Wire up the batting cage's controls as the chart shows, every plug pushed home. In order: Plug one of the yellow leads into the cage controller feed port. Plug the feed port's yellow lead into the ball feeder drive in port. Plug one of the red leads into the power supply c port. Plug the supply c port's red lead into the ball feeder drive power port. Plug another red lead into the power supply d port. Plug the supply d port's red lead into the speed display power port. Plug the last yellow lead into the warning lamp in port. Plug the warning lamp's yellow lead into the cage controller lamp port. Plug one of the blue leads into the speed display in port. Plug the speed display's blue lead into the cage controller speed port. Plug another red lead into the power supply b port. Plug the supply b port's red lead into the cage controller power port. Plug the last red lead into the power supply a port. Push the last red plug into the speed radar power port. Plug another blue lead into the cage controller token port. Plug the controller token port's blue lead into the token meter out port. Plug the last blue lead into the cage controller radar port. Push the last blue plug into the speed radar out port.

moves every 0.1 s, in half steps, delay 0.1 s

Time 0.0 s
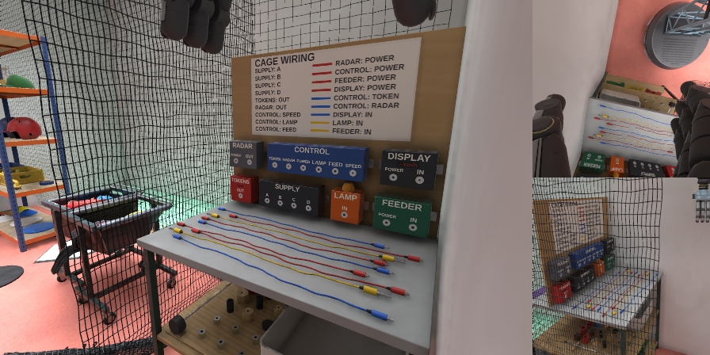C512 R507481320500600500406500535152t500408676i530590678m500590678r470590678e452330381

hold
R500504500
R500516500e500518500
R500534500e500534500
R498548499e503546499
R500554500e507548498
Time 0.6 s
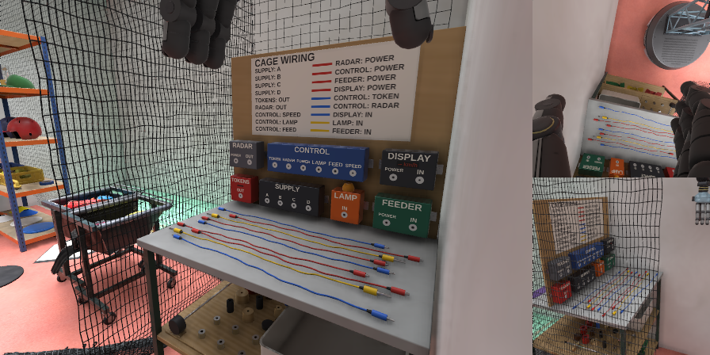C512 R507486320500600500406499535152t500408676i530590678m500590678r470590678e453334381

R500548500e504546499
R500540500e498542499
R499540502e498542499
R497544501e500544500
R500542500e500542500
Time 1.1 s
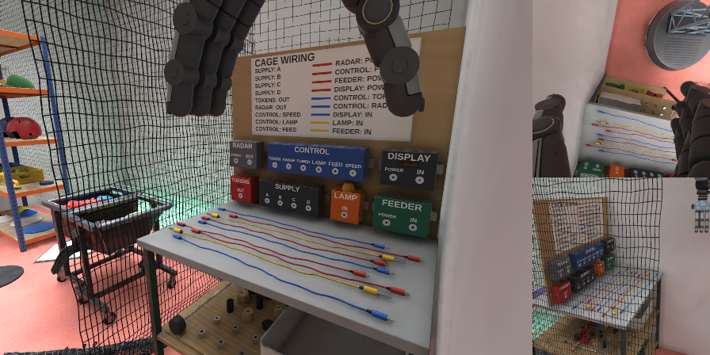C512 R507500320500600500406500535152t500408676i530590678m500590678r470590678e454348381

R500534500e494538500
R500518500e491526501
hold
hold
hold
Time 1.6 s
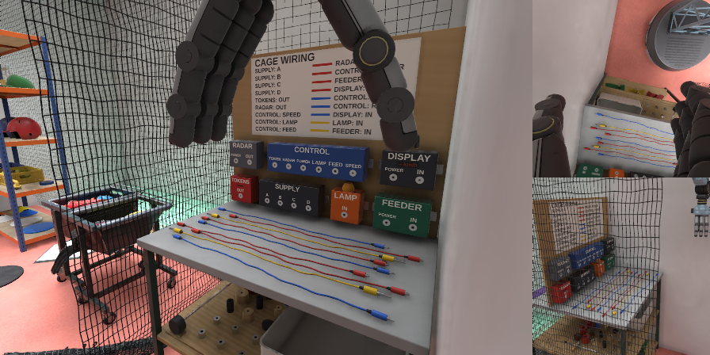C512 R507504320500600500406500535152t500408676i530590678m500590678r470590678e452353381

hold
hold
R499500502
B500500499
R499500502 B500500498
R499500502 B500500496
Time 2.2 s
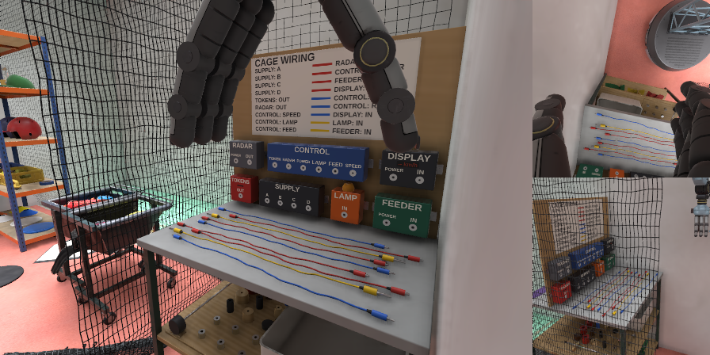C512 R507504321500600500406500535152t500408676i530590678m500590678r470590678e452353381

R499500504500498500500 B500500495
R500500506 B500500494
R500500508 B500500493
R501500511500498500500 B500500492
R500500513 B500500491
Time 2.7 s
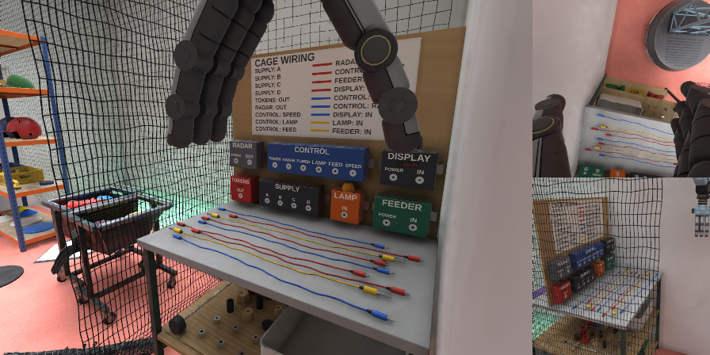C512 R507504319500600500407500536152t500408676i530590678m500590678r470590678e453353380

R502500515500496500500 B500500490
R501500517500496500500 B500500489
R502500520500496500500 B500500488
R502500521500496500500 B500500487
R501500523500496500500 B500500486
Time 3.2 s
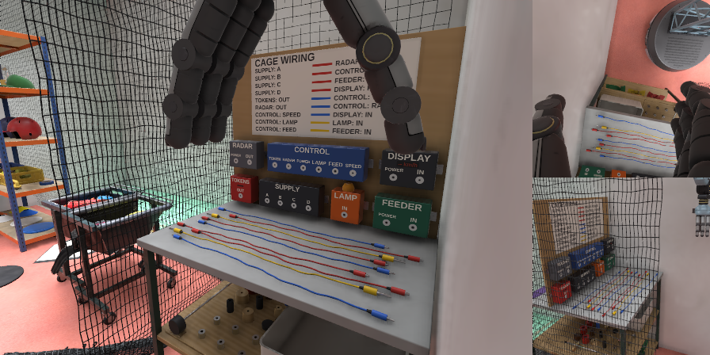C512 R507504318500600500407500536152t500408676i530590678m500590678r470590678e453353379

R500500525500496500500 B500500485
R502500528500494500500 B500500484
R502500528500494500500 B500500483
R503500530500494500500 B500500482
R502500532500494500500 B500500481
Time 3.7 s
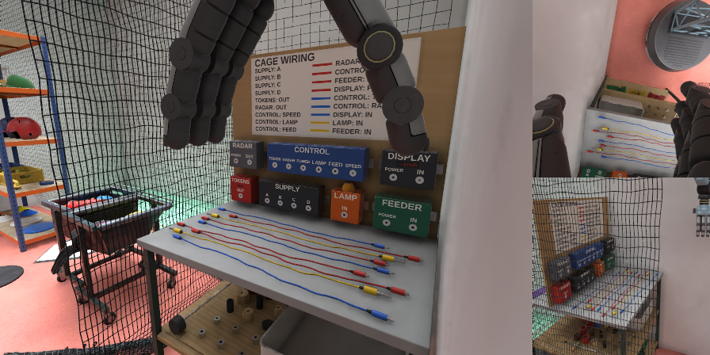C512 R507504317500600500407500537152t500408676i530590678m500590678r470590678e454352378

R504500535500492500500 B500500481
R503500537502492501500 B500500480
R504500539502492501500 B500500479
R503498539500492500500 B500500478
R503500539500492500500 B500500478
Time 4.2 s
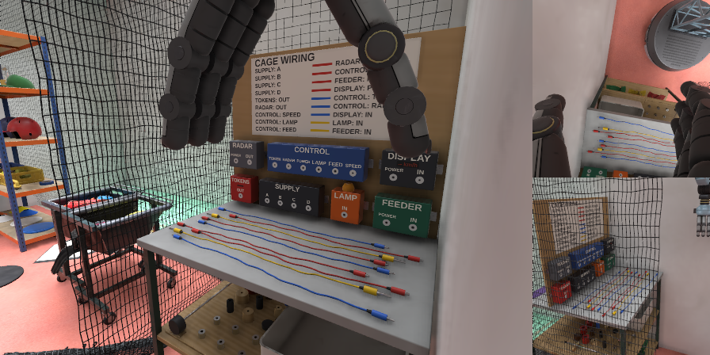C512 R507504316499600501407499538152t500408676i530590678m500590678r470590678e455351376

R504500541500492500500 B500500478
R505500544500492500500 B500500477
R505500545500490500500 B500500476
R503500545500490500500 B500500475
R503500545501490498500 B500500475
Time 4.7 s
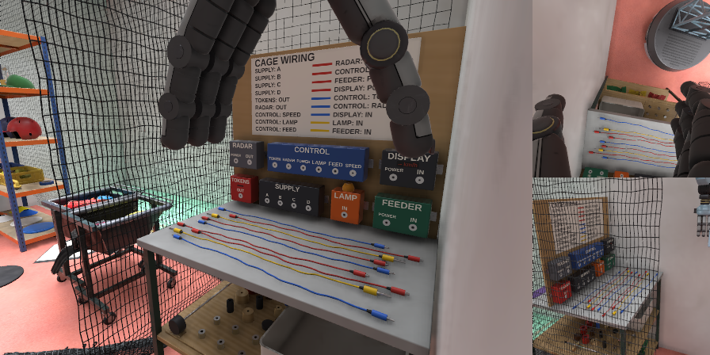C512 R507504315499600500408499538152t500408676i530590678m500590678r470590678e455350374

R504500547500492500500 B500500475
R503500549500490500500 B500500475
R505500550500490500500 B500500474
R505500550500490500500 B500500474
R506498548502490501500 B500500474
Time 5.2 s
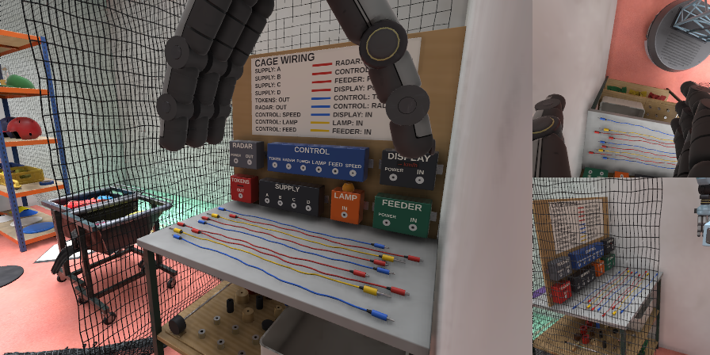C512 R507504314500600500408500539152t500408676i530590678m500590678r470590678e455349372

R505500552502490501500 B499500474
R505500552500490500500 B500500473
R503500551500490500500 B500500473
R505500552500490500500 B500500473
R505500552500490500500 B500500473
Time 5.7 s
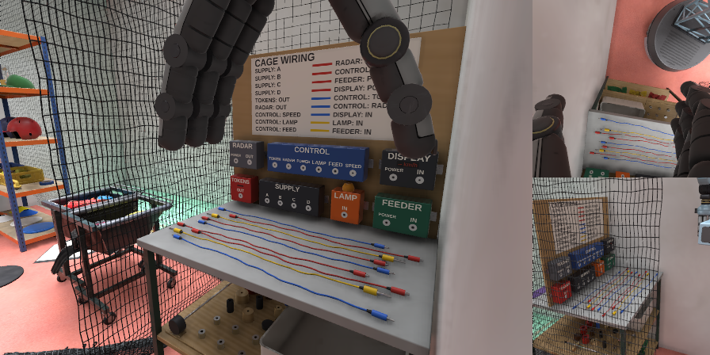C512 R507504314499600500408499539152t500408676i530590678m500590678r470590678e455348370

R505500552500488500500 B500500474
R506500554500488500500 B500500474
R506500554500490500500 B500500474
R505498550501490498500 B500500473
R503500549502490501500 B500500474
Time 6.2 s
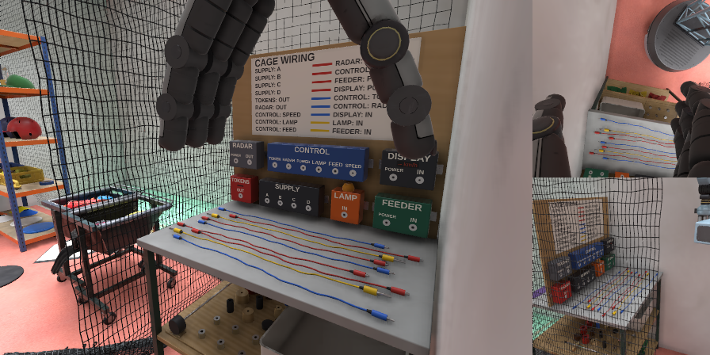C512 R507504314499600500408500539152t500408676i530590678m500590678r470590678e455347369

R503500549502490501500 B500500475
R505500552500490500500 B500500475
R505500552500490500500 B500500475
R503500549500490500500 B500500476
R506500548500490500500 B500500477
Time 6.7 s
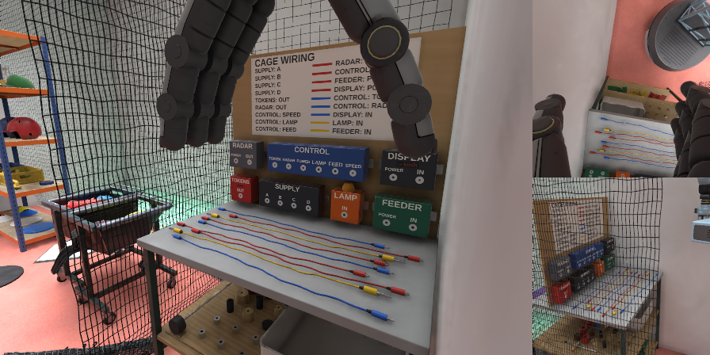C512 R507504314500600500408500539152t500408676i530590678m500590678r470590678e455346367

R506500548500490500500 B500500477
R504500547500490500500 B500500477
R503500545500490500500 B500500478
R503500543500492500500 B500500479
R505498544502492501500 B500500479
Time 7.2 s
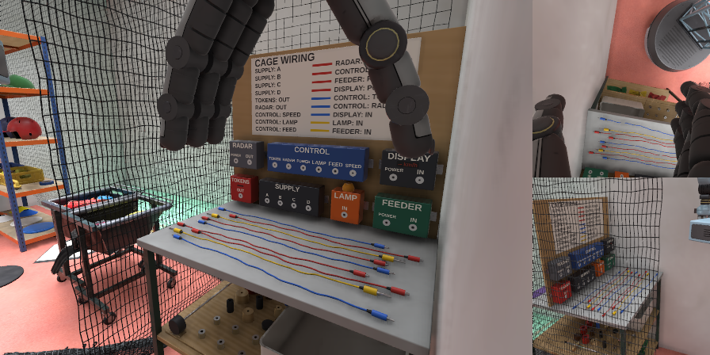C512 R507504315500600500408500538152t500408676i530590678m500590678r470590678e454345365

R506498542502492501500 B500500480
R504500539500492500500e489492509 B500500481
R504500539500492500500e488492511 B500500482
R503500539501492498500e488494513 B500500482
R503500537501492498500e489498515 B500500483
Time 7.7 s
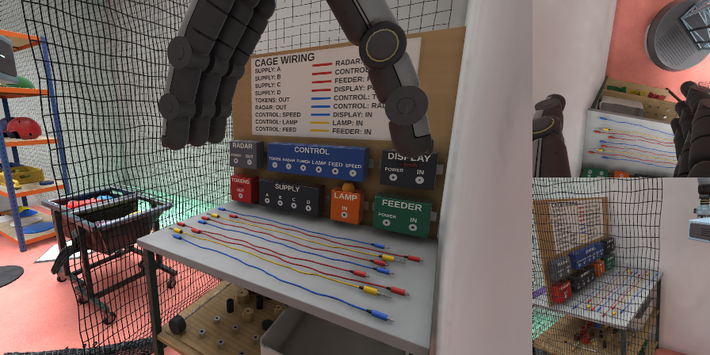C512 R507504316499600500408499538152t500408676i530590678m500590678r470590678e454344363

R502500534500492500500e491498516 B500500484
R502500532500494500500 B500500486
R502500532500494500500 B500500486
R503500530500494500500 B500500487
R502500528500494500500 B500500488
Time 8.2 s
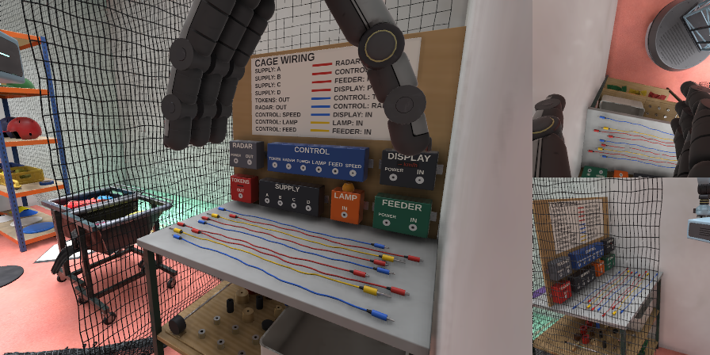C512 R507504317500600500407500538152t500408676i530590678m500590678r470590678e453343363

R502500526500494500500 B500500490
R501500523 B500500490
R502500521502496501500 B499500491
R502500520502496501500 B500500492
R501500517500496500500 B500500494
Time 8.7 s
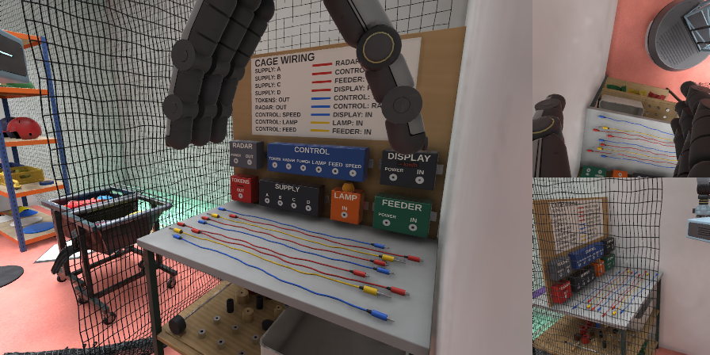C512 R507504318500600500407500537152t500408676i530590678m500590678r470590678e453343362

R502500515500496500500 B500500495
R502500515 B500500496
R501498511500498500500 B500500497
R502500507 B500500498
R500500506500498500500
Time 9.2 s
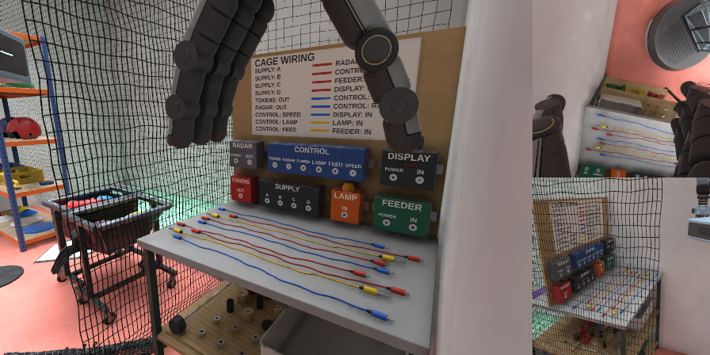C512 R507504319500600500407500536152t500408676i530590678m500590678r470590678e452343363

R498500506
R495500503 B502500501
R492500500 B504500501
R490500497 B505500502
R489500494 B506500503
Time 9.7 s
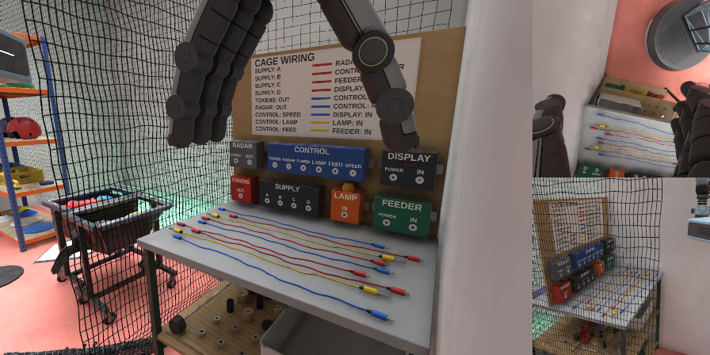C512 R507504320500600500406500535152t500408676i530590678m500590678r470590678e453342363

R484498491 B508500503
R482498490 B510500503
R480500490 B511500504
R476502488500502500500 B512500505
R473500485 B513500505
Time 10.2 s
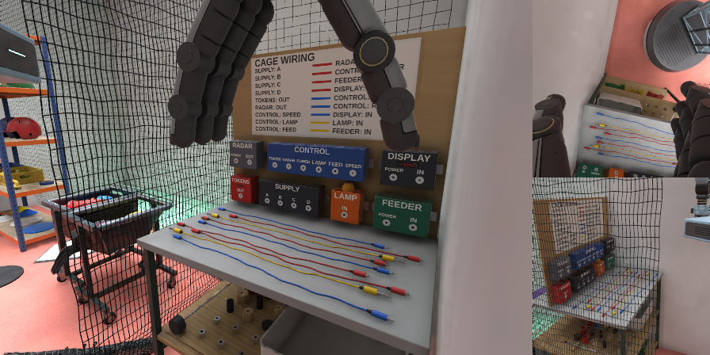C512 R507504321500600501406500534152t500408676i530590678m500590678r470590678e455341363

R474500483 B514500505
R472500481499502502500 B515500505
R471500480 B516500505
R466500481500502500500 B516500506
R466500481500502500500 B517500506
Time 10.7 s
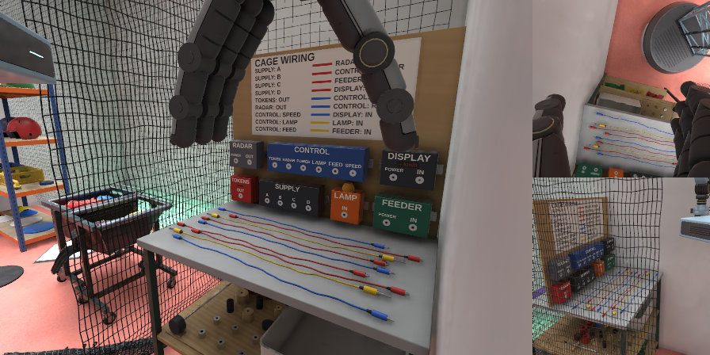C512 R507504321500600500406499534152t500408676i530590678m500590678r470590678e459338364

R467500479 B517500506
R467500479500502500500 B518500506
R467500479500502500500 B518500506
R465500477500504500500 B518500506
R467500477 B517500506
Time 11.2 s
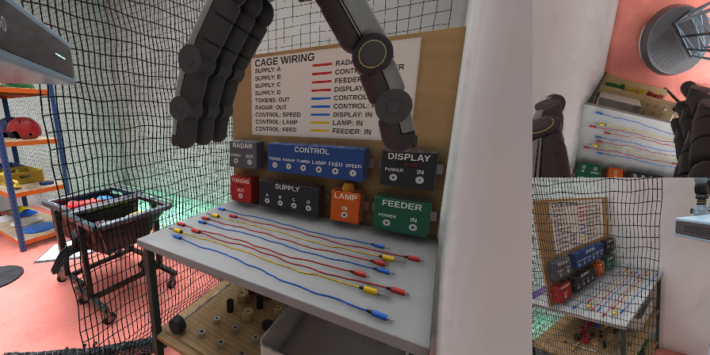C512 R507504321500600501406500534152t500408676i530590678m500590678r470590678e466335363

R467500479499502502500 B517500507
R467500479499502502500 B517500506
R469500480 B516500506
R471500480500502500500 B515500505
R471500480 B514500505
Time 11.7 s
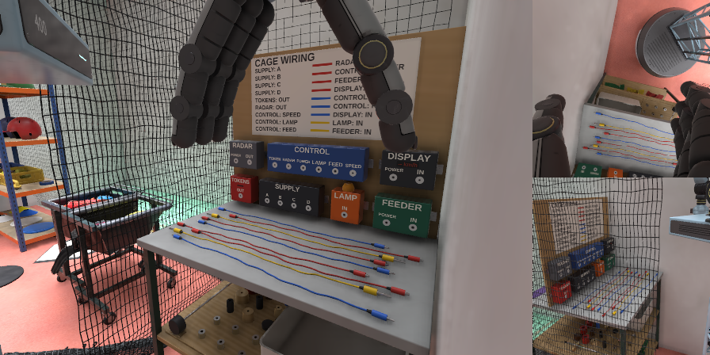C512 R508504322500600501406499534152t500408676i530590678m500590678r470590678e471333363

R472500481500504500500 B514500504
R476500482 B513500505
R480500485 B512500504
R479500487 B510500504
R481500488500502500500 B508500503
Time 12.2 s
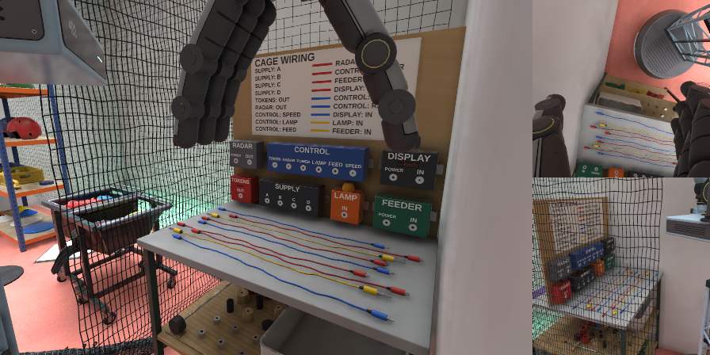C512 R508504321500600501406500534152t500408676i530590678m500590678r470590678e474332362

R487500489 B507500502
R490500491 B506500501
R492500493 B504500501
R493500496499502502500 B502500501
R495498496
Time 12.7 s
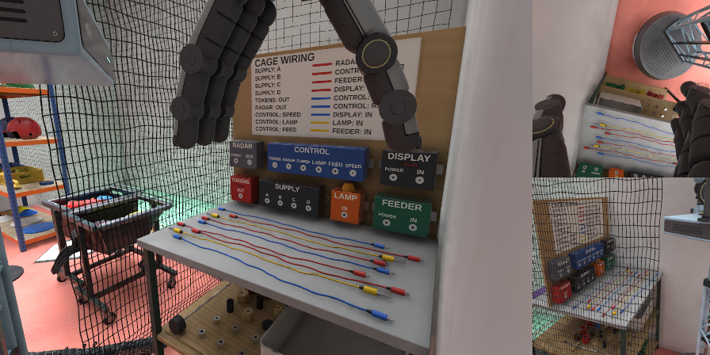C512 R508504321500600501406500534152t500408676i530590678m500590678r470590678e477331362

R499500497
hold
hold
hold
hold
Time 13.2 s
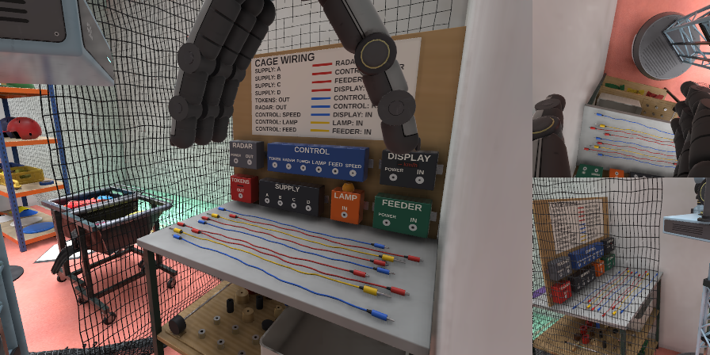C512 R507504320499600500406499535152t500408676i530590678m500590678r470590678e477331362

Ri500502499r500502499
Ri500511495r500511495
Ri500517491r500517491
Ri500523487r500523487
Ri500521487r500521487
Ri500517487r500517487
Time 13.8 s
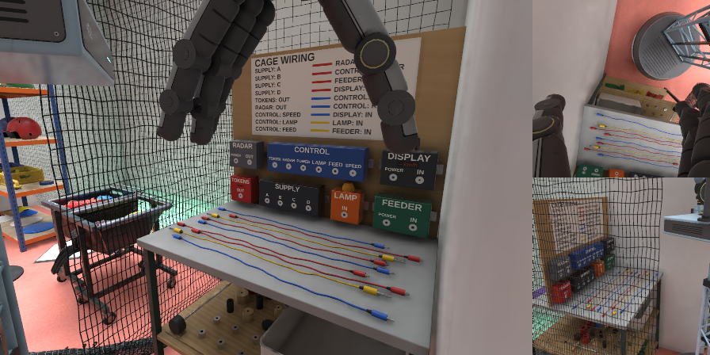C512 R507504320499600500406499535152t500407676i530607670m500590678r470607670e477331362

Ri500510492r500510492
hold
hold
R493508521503498509500t500504500m500497500
R488516544507494519500t500507500m500493500
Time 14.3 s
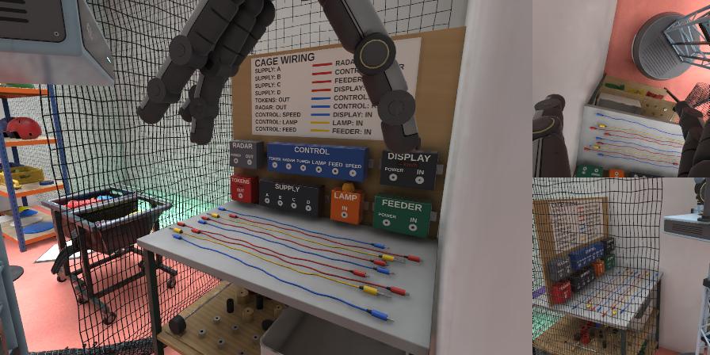C512 R507504320499600500406499535152t500407676i530625657m500590678r470625657e477331362

R487522561507492525500t500509500m500491500
R486524565508490528500t500510499m500490499
R479526573509488532500t500510499m500490499
R478530583510488535500t500508500m500490500
R474534595509488537500t500507500m500490500
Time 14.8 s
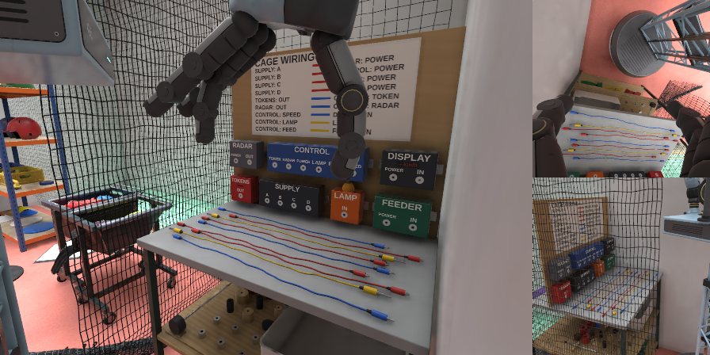C512 R503509335477597506407477527132t500421676i530625657m500576678r470625657e487340377

R473538600508486536500t500506500m500490500
R472538602506484533500t500507500m500489500
R473538605506484529500t500507500m500489500e527556567
R473538607505484523500t500508499m500489500
R471540606505484518500t500508500m500489500
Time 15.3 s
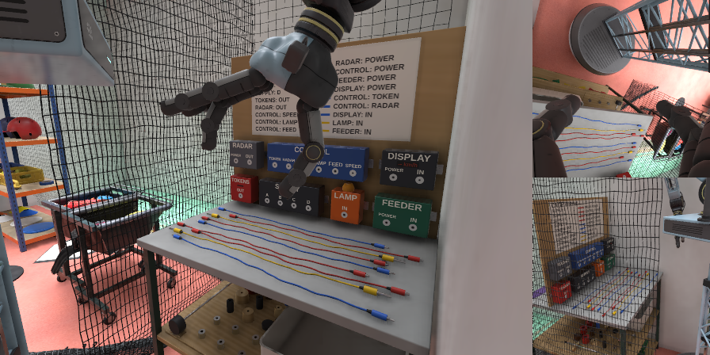C512 R495518361448586505416448514106t500431676i530625657m500560678r470625657e496356397

R470540608503484511500t500509500m500489498
R470540608503484505500t500509500m500489493
R472538609503484499500t500509500m500489488
R471538606502482494500t500509500m500490485
R470538608504482489500t500509499m500490489
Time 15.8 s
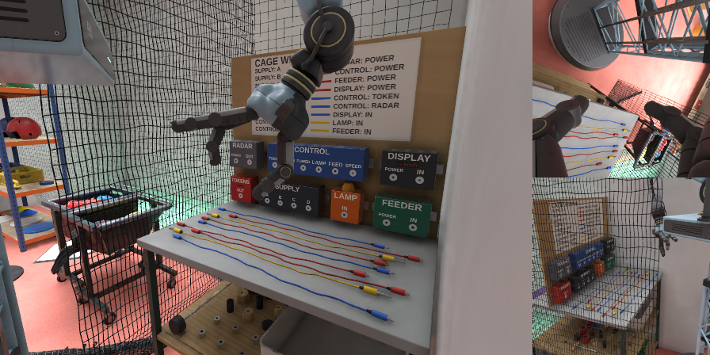C512 R487528388440580498420440501075t500443676i530625657m500541671r470625657e493365415

R470538608503482484500t500510495m500490495
R471536606504482480500t500511490m500490499
R471536606507480477500t500511486m500489500
R471538606508480473500t500510486m500494499
R471538606509480471500t500509491m500496499
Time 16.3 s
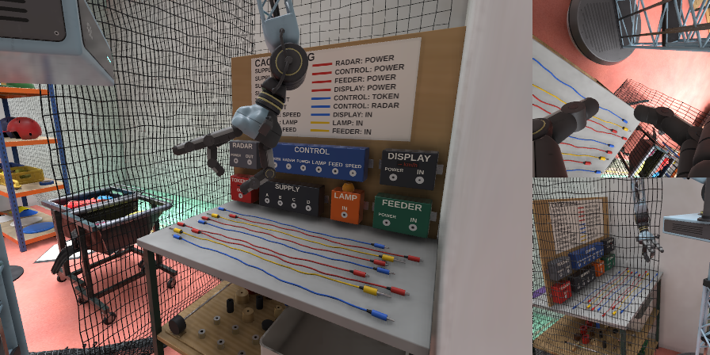C512 R479539415453588490413452485042t500459667i530625657m500525661r470625657e478367431

R471536606511480472500t500508496m500498500
R471536606513478473500t500506499
R471538606514478475500t500506501
R471538606515476478500t500506501e426522548
R471536606515476480500t500505501e421528551
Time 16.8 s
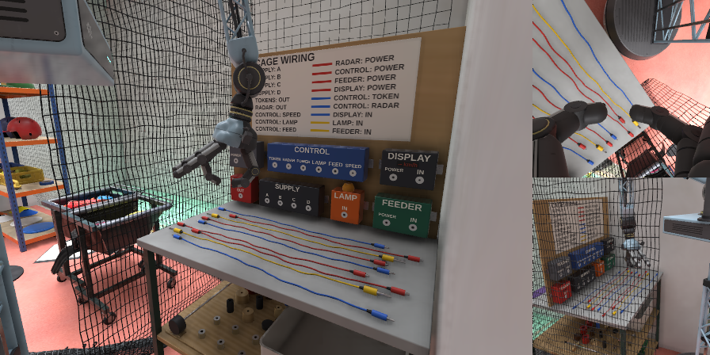C512 R472549443477597492410475465027t500471657i530625657m500521660r470625657e461369443

R471536606514474481500t500500499e441530540
R473536607515474486500t500503498i500498501m500493497r500498501e468530530
R476538604514474490500t500501500i500500499m500500499r500500499e478534529
R473536605513474493500t500502500i500501499m500498499r500501499e478540531
R471538606511474497500t500502501i500505496m500503502r500505496e475544532
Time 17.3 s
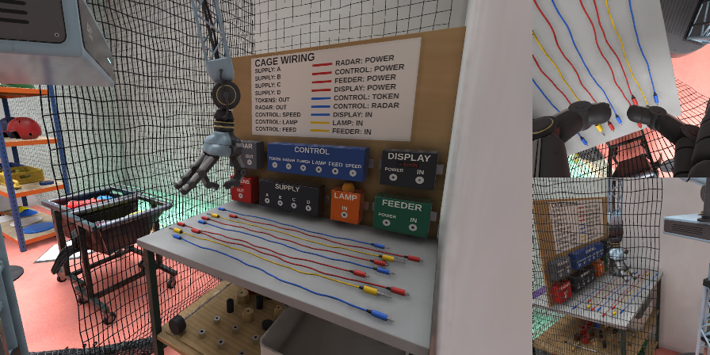C512 R464559470491600500418492443019t500475657i530621660m500517659r470621660e445378454

R473538607508474500500m500502501e471550533
R475538605508472502500i500503497r500503497e471556533
R473536607505472504500e468560534
R471538604505472506500e471566533
R476548591502474507500e482576532
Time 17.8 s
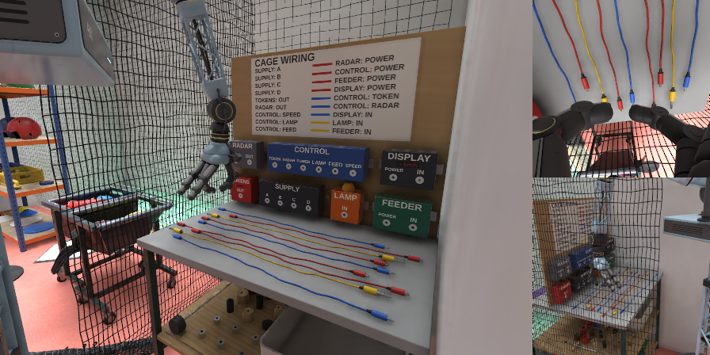C512 R456570500489599503436495423020t500477658i530625657m500520660r470625657e433395465

R484560570502476507500
R491562541501484504500
R498554514
R500532500
R501512498
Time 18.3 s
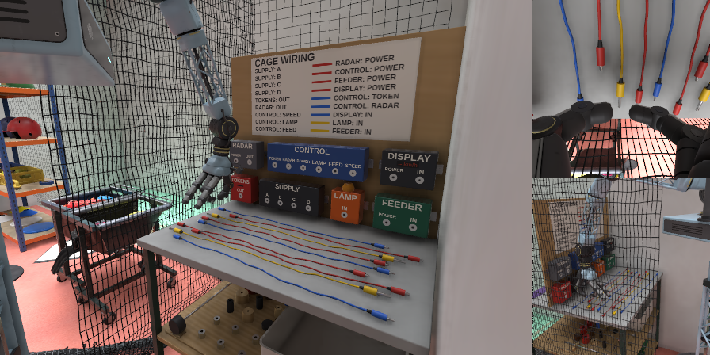C512 R452583512485599501448493415020t500477658i530625657m500520660r470625657e432410470

hold
hold
hold
hold
R509520490t500501499i500499501m500498499r500499501
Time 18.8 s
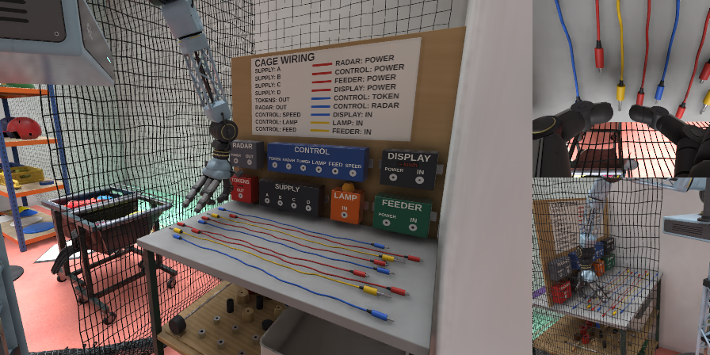C512 R452584512485599502448493415020t500477658i530625657m500520660r470625657e433411470

R514542483t500504498i500496504m500494497r500496504
R514554481t500502499i500499501m500498499r500499501
R510548488502502501500t500500501i500501499m500501501r500501499
R504540493t500499501
R503534497i500503497r500503497
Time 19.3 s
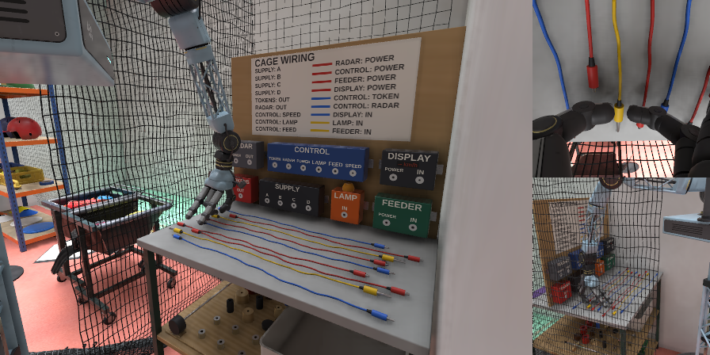C512 R455595509485599502447494415016t500479657i530622659m500518659r470622659e438419471

R500520500
R498508499
hold
hold
Rt500501500i500503498m500499500r500503498
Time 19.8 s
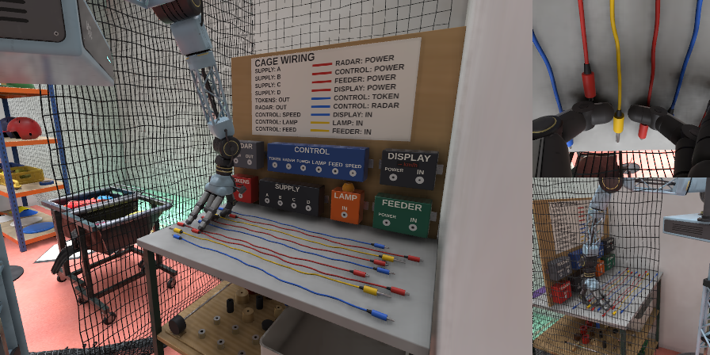C512 R455598509485599502447494415017t500479657i530622659m500519660r470622659e439423471

Rt500504500m500496500
Rt500505500
Rm500496500
Rt500503500m500496500
Rt500503500m500496500
